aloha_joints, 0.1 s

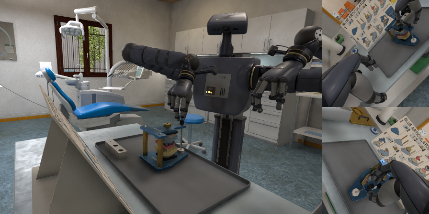R joints 107 22 -96 124 65 -81 92, 438 16 157, 3 0 -100, 97 25 3, 27, tips 15 26 124, 24 68 125, 7 68 125, -10 40 65, -22 39 59. L joints 91 86 -62 133 98 -76 20, 390 280 227, 0 0 -100, -87 50 0, 68, tips 15 -5 125, 24 -88 125, 6 -88 126, -10 -40 66, -22 -39 59. Torso joints 657. Camera 1031 389 330, -76 -61 -20, -63 77 3
[1.584, 1.508, -1.084, 2.322, 1.708, -1.323, 0.343, 0.71, 0.015, -0.005, 0.125, 0.024, -0.088, 0.125, 0.006, -0.088, 0.126, -0.010, -0.040, 0.066, -0.022, -0.039, 0.059, 1.876, 0.390, -1.676, 2.167, 1.132, -1.412, 1.600, 0.28, 0.015, 0.026, 0.124, 0.024, 0.068, 0.125, 0.007, 0.068, 0.125, -0.010, 0.040, 0.065, -0.022, 0.039, 0.059, 0.657]

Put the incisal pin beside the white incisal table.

[1.586, 1.504, -1.082, 2.322, 1.708, -1.327, 0.347, 0.71, 0.015, -0.005, 0.125, 0.024, -0.088, 0.125, 0.006, -0.089, 0.126, -0.010, -0.040, 0.066, -0.021, -0.039, 0.059, 1.933, 0.484, -1.643, 2.208, 1.216, -1.397, 1.519, 0.52, 0.015, 0.014, 0.124, 0.024, 0.080, 0.125, 0.007, 0.080, 0.125, -0.010, 0.040, 0.066, -0.021, 0.039, 0.059, 0.657]
